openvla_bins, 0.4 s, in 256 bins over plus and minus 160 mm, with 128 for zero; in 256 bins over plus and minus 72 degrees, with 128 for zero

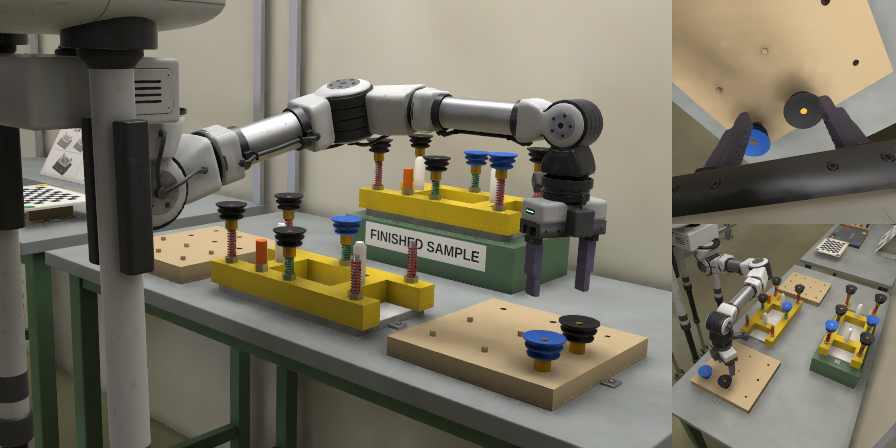R 310 84 1176, -3 98 20, 92 -5 39, 74. Base. Camera 407, 2 -98 -21

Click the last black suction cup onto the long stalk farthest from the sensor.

146 147 122 128 128 128 171 128 128 128
